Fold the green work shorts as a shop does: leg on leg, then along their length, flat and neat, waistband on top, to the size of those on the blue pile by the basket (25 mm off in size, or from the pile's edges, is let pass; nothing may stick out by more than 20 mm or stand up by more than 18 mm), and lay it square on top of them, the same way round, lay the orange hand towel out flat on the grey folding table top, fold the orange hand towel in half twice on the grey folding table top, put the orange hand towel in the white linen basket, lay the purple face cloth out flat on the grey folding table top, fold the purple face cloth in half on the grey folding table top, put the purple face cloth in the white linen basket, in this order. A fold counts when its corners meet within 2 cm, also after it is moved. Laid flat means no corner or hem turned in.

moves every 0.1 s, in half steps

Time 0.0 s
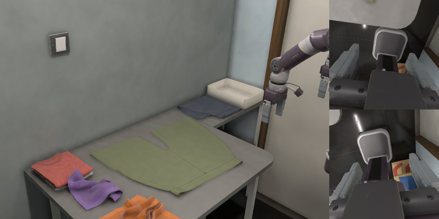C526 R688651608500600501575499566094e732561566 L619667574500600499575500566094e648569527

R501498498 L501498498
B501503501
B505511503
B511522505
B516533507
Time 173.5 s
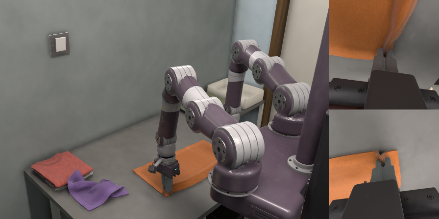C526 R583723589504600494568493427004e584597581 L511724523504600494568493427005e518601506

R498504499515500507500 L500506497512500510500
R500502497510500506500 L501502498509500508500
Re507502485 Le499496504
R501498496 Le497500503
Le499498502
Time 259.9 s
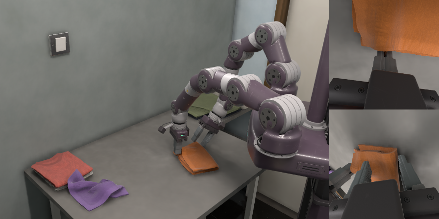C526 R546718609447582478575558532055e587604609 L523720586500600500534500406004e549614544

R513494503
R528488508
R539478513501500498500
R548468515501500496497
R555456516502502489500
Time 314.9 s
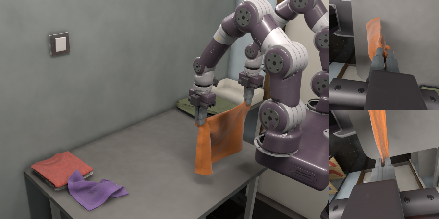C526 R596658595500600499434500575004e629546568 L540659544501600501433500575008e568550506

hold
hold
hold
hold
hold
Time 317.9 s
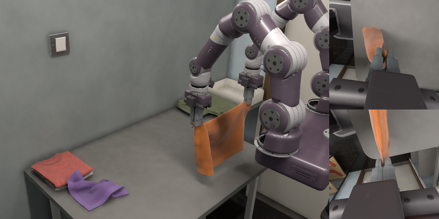C526 R597658595500600500434500575004e629546568 L536659541500600500433500574010e567550506

L497500495
L497498495499500502500
L497498495
L497498495
R501498498500498500500
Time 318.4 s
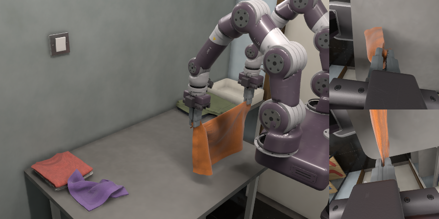C526 R597658595500600500434500575004e629546568 L535659540499600499433500574010e566550505

L498498496
hold
hold
hold
hold
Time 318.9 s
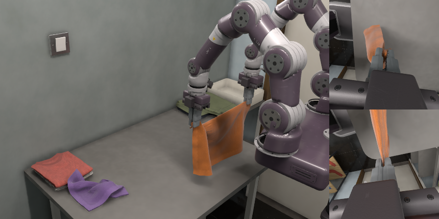C526 R596658595500600500433500575004e629546568 L534659540499600499433500574010e566550505

hold
hold
hold
hold
hold
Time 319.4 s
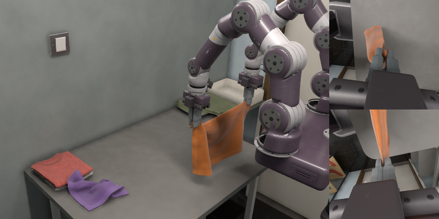C526 R596658595500600500433500575004e629546568 L534659540499600499433500574010e566550505

hold
hold
hold
hold
hold
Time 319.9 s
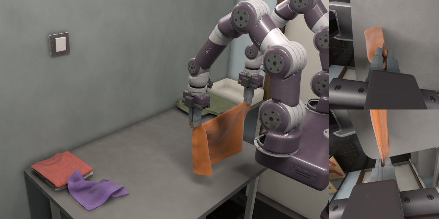C526 R596658595500600500433500575004e629546568 L534659540499600499433500574010e566550505

hold
hold
hold
hold
hold
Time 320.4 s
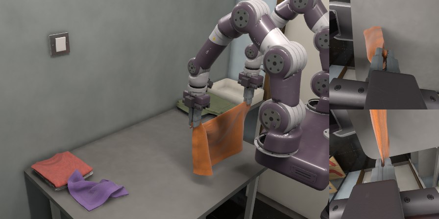C526 R596658595500600500433500575004e629546568 L534659540499600499433500574010e566550505

hold
hold
hold
hold
hold
L501498498500500500490
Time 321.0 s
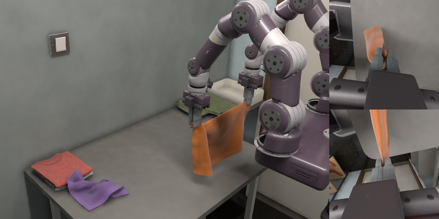C526 R596658595500600500433500575004e629546568 L534659540499600499433500574010e566550505

hold
hold
hold
hold
hold
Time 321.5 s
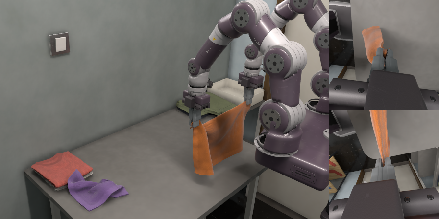C526 R596658595500600500433500575004e629546568 L534659540499600499433500574007e566550505

hold
hold
hold
R503498500 L498500496
R506498500 L495500493
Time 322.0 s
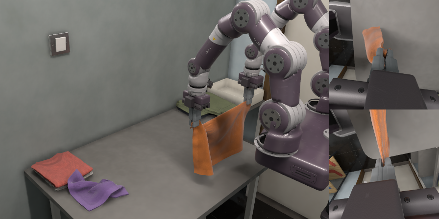C526 R597658596500600500433500575004e629546568 L534659540499600499433500574007e566550505

R507500501 L494498492
R506500502 L494498492
R506498502 L494498492
R506498502 L494498492
R501498498 L503498500
